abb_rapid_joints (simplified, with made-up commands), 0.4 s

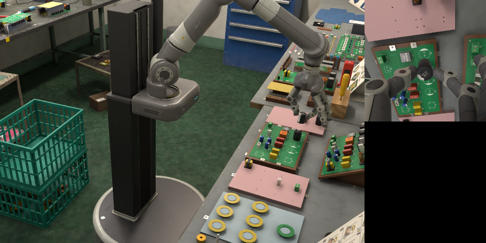R joints -27 28 -20 93 -9 71 -5, 621 123 127, 1 0 -100, 99 -17 1, 25, tips 0 -26 176, 30 95 176, 0 22 178, -30 97 176. Torso joints 655. Base. Camera 777 -1396 881, -36 79 -49, 90 43 3
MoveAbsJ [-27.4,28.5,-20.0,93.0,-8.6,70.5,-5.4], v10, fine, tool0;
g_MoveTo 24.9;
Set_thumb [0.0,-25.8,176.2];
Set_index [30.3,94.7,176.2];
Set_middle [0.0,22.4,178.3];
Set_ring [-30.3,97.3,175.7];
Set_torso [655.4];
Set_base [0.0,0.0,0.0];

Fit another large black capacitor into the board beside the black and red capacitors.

MoveAbsJ [-18.2,27.0,-13.9,94.9,-11.3,68.7,-36.3], v150, fine, tool0;
g_MoveTo 10.5;
Set_thumb [0.0,-19.2,174.3];
Set_index [30.3,94.4,176.3];
Set_middle [0.0,12.6,175.4];
Set_ring [-30.3,96.9,175.9];
